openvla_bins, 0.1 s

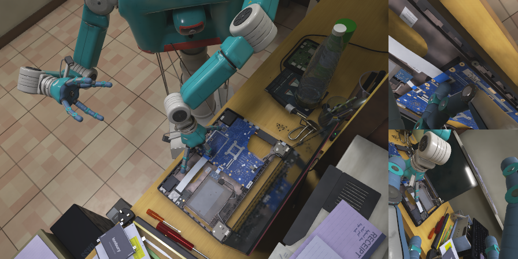R -280 -81 768, 94 30 -18, -35 71 -61, 126, tips 0 -73 123, 72 0 123, 0 72 123, -72 0 123. L 31 72 919, 37 62 69, -68 -33 66, 0, tips 0 -23 85, 99 0 106, 0 -13 123, -95 0 108. Camera 870, -10 -46 -88

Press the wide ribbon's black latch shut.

128 128 128 128 128 128 255 128 128 128 128 128 128 128 128 128 128 128 128 128 129 129 128 128 128 1 128 128 128 128 128 128 128 128 128 128 128 128
